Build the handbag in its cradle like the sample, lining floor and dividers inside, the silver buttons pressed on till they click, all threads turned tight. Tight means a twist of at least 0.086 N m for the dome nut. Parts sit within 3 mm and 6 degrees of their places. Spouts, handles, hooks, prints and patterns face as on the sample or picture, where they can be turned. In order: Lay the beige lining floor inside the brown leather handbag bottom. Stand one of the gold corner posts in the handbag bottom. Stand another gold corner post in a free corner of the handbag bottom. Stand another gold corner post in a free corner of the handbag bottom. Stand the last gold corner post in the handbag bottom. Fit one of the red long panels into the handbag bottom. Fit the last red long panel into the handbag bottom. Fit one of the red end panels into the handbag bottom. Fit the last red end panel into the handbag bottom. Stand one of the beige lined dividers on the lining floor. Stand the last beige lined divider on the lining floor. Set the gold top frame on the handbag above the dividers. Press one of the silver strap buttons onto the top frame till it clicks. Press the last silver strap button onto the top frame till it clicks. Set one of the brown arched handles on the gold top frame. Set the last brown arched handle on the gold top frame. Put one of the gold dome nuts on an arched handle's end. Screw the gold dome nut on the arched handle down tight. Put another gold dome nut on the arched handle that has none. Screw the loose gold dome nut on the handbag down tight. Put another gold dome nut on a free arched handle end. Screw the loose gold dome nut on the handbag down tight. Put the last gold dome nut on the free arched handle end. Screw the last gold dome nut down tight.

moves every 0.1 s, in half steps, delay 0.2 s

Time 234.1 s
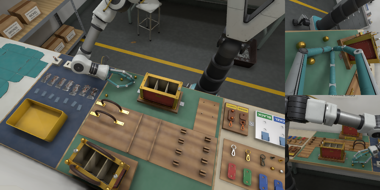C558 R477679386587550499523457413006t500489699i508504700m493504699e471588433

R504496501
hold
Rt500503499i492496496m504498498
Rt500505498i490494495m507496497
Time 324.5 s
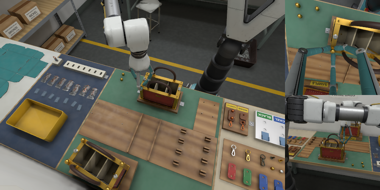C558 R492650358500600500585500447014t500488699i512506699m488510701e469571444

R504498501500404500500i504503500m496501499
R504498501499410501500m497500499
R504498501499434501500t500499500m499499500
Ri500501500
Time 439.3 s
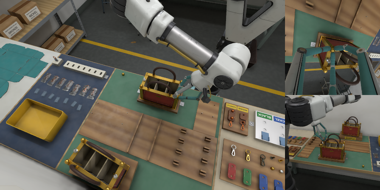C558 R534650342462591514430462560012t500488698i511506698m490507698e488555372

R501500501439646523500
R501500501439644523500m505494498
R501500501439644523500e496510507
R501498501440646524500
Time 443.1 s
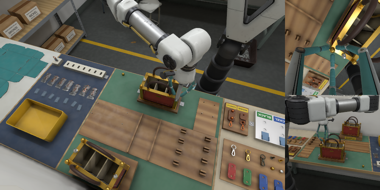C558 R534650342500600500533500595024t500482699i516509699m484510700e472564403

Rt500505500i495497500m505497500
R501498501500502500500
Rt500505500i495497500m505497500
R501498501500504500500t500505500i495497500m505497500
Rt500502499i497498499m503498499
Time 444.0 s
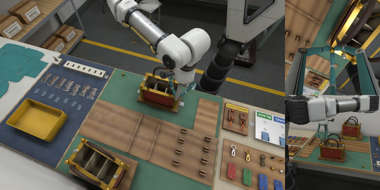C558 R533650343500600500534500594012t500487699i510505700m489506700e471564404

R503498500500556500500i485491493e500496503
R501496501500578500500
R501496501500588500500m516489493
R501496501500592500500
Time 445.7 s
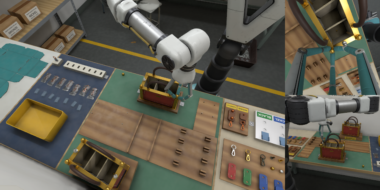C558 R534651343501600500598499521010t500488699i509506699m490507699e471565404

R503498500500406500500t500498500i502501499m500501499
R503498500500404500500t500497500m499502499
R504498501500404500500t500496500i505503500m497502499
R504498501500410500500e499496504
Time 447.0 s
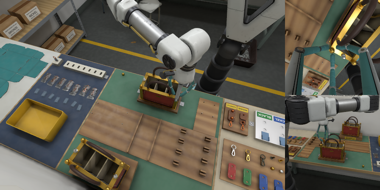C558 R533650343500600500532500595025t500481699i516509699m484510699e471563404

R503498500500504500500t500504500i496498500m503498500
Rt500504500m503498500
R503498503501504501500t500499500i496498500m504498500
Rt500502499i497499499m503498499
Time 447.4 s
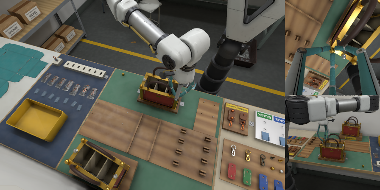C558 R533650342500600500534500594014t500487699i511506699m488507699e471563404

R503498503500508500500t500508497i492495496m509495496
R503498500500530500500t500514496i486492494m515492494
R503498500500556500500t500514495i485492493m516491493
R504496501500578500500i485492494
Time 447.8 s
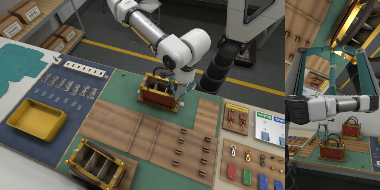C558 R533651342500600500539500592011t500488699i509504699m489506699e471564404

R504496501500588500500m515489493e498502509
R503496503500592500500i484493494
R501496501500592500500i484494494
R501496501500592500500
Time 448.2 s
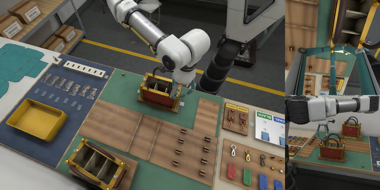C558 R533651343500600500570500571010t500489699i509504699m490507699e471564404

R503496500500586500500e499498504
R503496500500564500500
hold
Rm515487493
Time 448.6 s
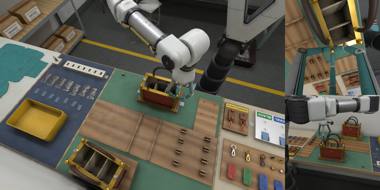C558 R533651343501600500596499529010t500489698i509505699m490507699e471565404

hold
hold
hold
hold
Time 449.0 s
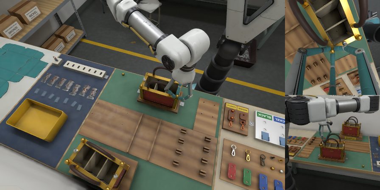C558 R533651343501600500598499519010t500489698i509505699m490507699e471564404

R501496501500472500500t500508497i488495495m511490495
R501496501499442501500t500503499i496498498m504497498
R501496501499418501500t500499500i501500500m500501500
R503496500499408501500t500499500i501500500m500501500
R504496501501406501500t500498500i502500500m499501500
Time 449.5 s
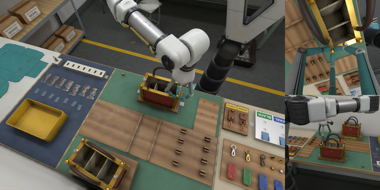C558 R533651343501600500593499536012t500488698i509506699m488507699e471564404

R504498501501404501500t500498500i502500500e500496500
R504498501500404500500t500497500i503501500m498502500
R503498500500410500500m498501500
R501498501500434500500t500498500i503502500
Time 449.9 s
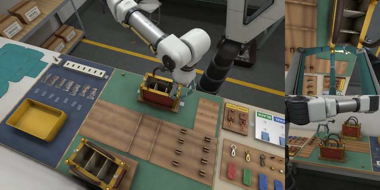C558 R533650343500600500563500577016t500485699i512506699m487508699e471564404

Rt500498500i503502500m499500500
Rm499500500
Rt500499500
R504498501t500499501m499500500
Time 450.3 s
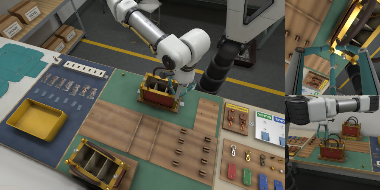C558 R533650343500600500533500594023t500482699i515508699m485509699e471564404

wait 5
Rt500505500i496498500m504498500
R503498500500502500500
Rt500505500m504498500
R504498501500504500500t500505500i497498500m504498500
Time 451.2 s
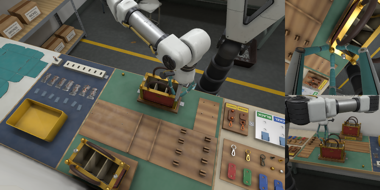C558 R533650343500600500532500595022t500483700i515508699m485509699e471564403

R504498501t500501500i497498501m504498500
R504498501500504500500i497498501m500499500
Rt500504499i499500500m502499499
R503498500500508500500t500510497i493497497m508495497
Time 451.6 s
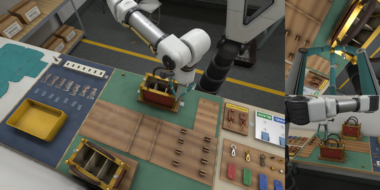C558 R533650342500600500534500594014t500486700i511506699m489507700e471564403

R503498500500530500500t500513496i488494495m513492495
R504498501500556500500i489493495e498500509
R504496501500578500500
R504496501500588500500i488495495
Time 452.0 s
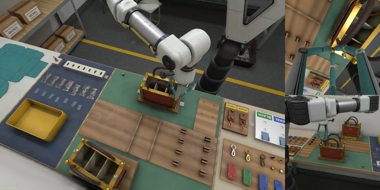C558 R533651342500600500539500592011t500488700i510505699m490507699e471564403

R504496501500592500500m511491495
R503496503500592500500e499500507
R503496503500592500500
R503496503501586501500i487497495m510490495
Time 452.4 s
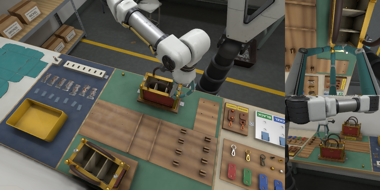C558 R534651342501600500579499562010t500488700i510504699m491507699e471564404

R503496500501564501500
hold
R503496500
hold
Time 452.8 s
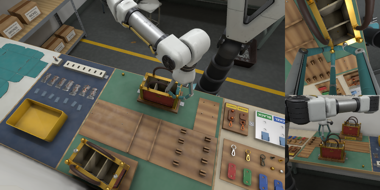C558 R534651342500600500597500525010t500489700i510504699m490507699e471564404

Rt500511496i485496494m511487494
Rt500512495i483495493m513486493
Rt500513495i481495492m515485492
hold
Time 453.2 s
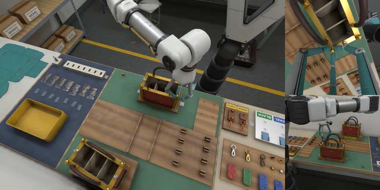C558 R534651342500600501598500519010t500489699i510504699m490507699e471564403

R501494501
Rm514485493
hold
hold
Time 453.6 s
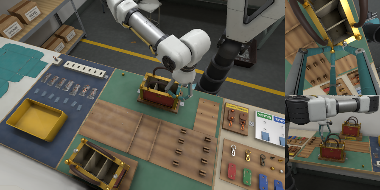C558 R533651342500600501598500520010t500489699i510505699m490507699e471564404

R503494500500472500500t500507498i490497497m508492497
R503494500500442500500t500501500i500499500m501500500
R503494500500418500500t500499500i501500500m499500500e499494504
R504496501499408501500t500499499i501500499m499501499
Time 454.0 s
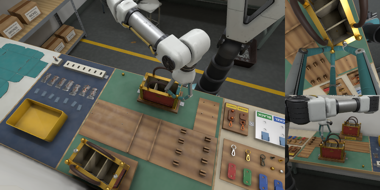C558 R533650342500600501598500522010t500489699i510505699m490507700e471564404

R504496501499406501500t500498499i501501499m499501499
R504498501500406500500t500498500i502501500m499501500
R501498501500406500500t500495500i504503500m496502500
R501500501500410500500m496501500e496498510
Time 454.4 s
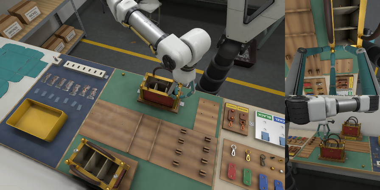C558 R533650342500600500573500569016t500486699i512506699m488509699e471564403

R501498501500434500500
R504498501500462500500i501501501
R504498501
hold
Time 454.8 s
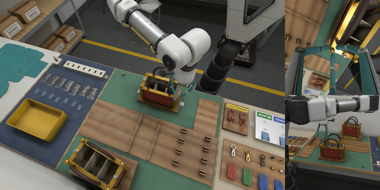C558 R533650342500600500536500593024t500482699i515509699m484510700e471563403

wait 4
R503500500
hold
hold
Rt500504501i495497500m504497500
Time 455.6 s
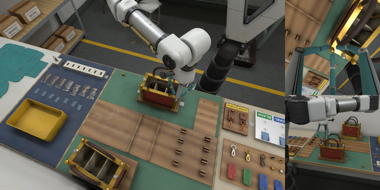C558 R533650342500600500532500595025t500481699i516509700m484510700e471563403

R501498501500502500500
Rt500504500i495497500m504497500
R501498501500504500500t500506500i495497500m505498500
Rt500506500m505498500
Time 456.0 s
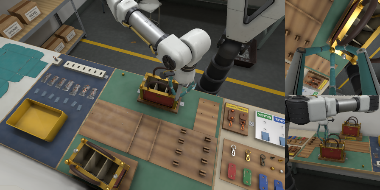C558 R533650342500600500532500595017t500485700i512507700m486508700e471563403

R504498501500504500500t500503499i496498499m504498499
Rt500507496i490494495m510494495
R504498501500508500500t500512494i483490492m516490492
R504498501500530500500t500514495i482490492m518490492
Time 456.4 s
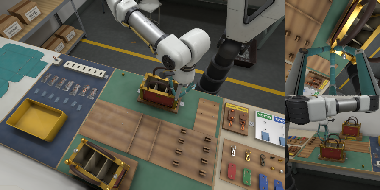C558 R533650342500600500534500594012t500487700i510506700m488507700e471563404

R504496501500556500500i483491493
R504496501500578500500m517490493
R503496500499588501500t500510496i485494493m513491494e498502509
R503496500499592501500t500508497i486498495m509491495
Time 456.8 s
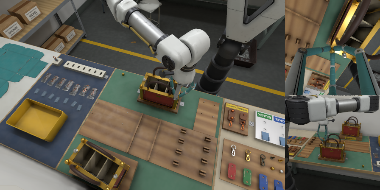C558 R533651342500600501551499586010t500488699i509503699m490507699e471564404

R503496500500592500500m508489495
R503496500500592500500i485500495m508487495e499496504
R503496500500586500500
R503496500500564500500
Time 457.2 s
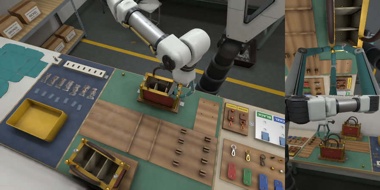C558 R533651342500600500586500551010t500489699i510502699m491508699e471564404

Rt500509497i482500494m509485494
Rt500510497i480500494m510483494
Rt500512496i478499492m512482493
Rm512481493
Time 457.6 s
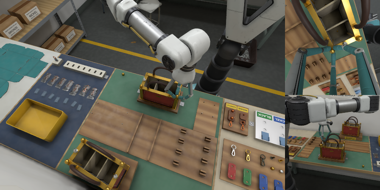C558 R533651343501600500598499521010t500489699i510502699m491509699e471564404

Ri478499492
R503496500500484500500t500506498i489499497m506491497
R503496500500456500500t500501500i500499500m500501500
R503496500500430500500t500499500i503497500m499501500
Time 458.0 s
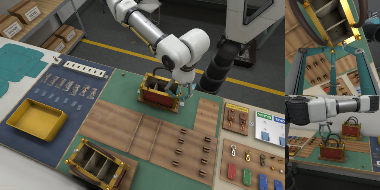C558 R534651343501600500598499521010t500488699i508507699m491508699e471564404

R503496500499414501500t500499500i503498500m498501500
R503498500499408501500t500498499i502499499
R504498501499406501500t500497500i502501500m498501500e499496507
R503498503500406500500t500495500i505503500m496501500
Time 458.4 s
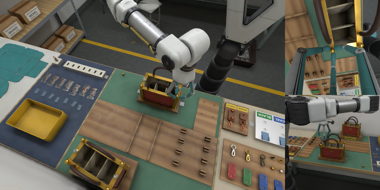C558 R533650342500600500581500558015t500486699i512505700m489510699e471564404

R501498501500406500500t500497501i504504500m496500500
R501500501500420500500t500498501
R503498500500448500500
R503498500m499499500
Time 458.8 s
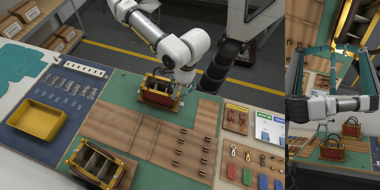C558 R533650342500600500547500588024t500482699i516508699m485510699e471564404

hold
hold
hold
Rt500503500i498499500m503499500
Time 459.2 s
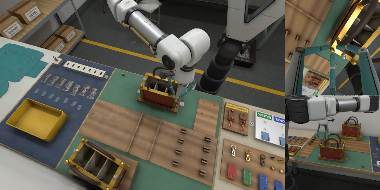C558 R533650342500600500532500595025t500481700i516509699m484509700e471564404

R503498503500502500500t500506500i496498500m504498500
Rt500506500i496498500m504498500
R504498501500504500500t500506500i496498500m504497500
R503498500t500501500i496498500m504497500
R503498500501504501500i496498500m500499500
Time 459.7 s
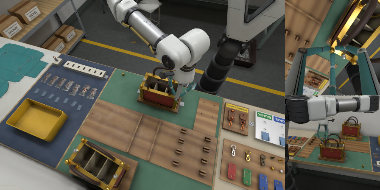C558 R533650342500600500533500594015t500487700i512507699m488507700e471564404

Rt500505498i498499499m503498498
R503498500499508501500t500511497i492496497m510494496
R503498500499530501500t500513496i489494495m514492495
R503496503500558500500t500511496i489493495
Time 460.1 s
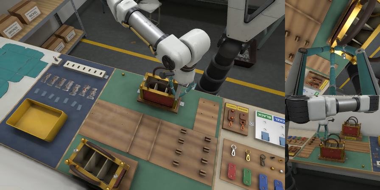C558 R533651342500600501535499594012t500488700i510506699m489507699e472564403

R503496503500578500500m512491495
R503496503500588500500m511490495
R501496501500590500500t500512496i487495495m510488495e499500507
R503496503500592500500t500513495i484495494m511486494
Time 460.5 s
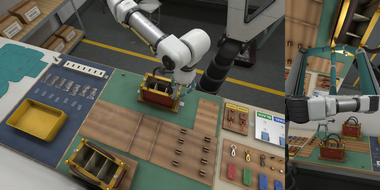C558 R533651342500600500566500575011t500489700i511504699m492509699e471565404

R501496501500592500500t500515495i482496494m511483493
R503496500500588500500t500511496i488500496m507484495
R503496500500564500500i489502497m505482495
Rt500512496i487502496m506480494
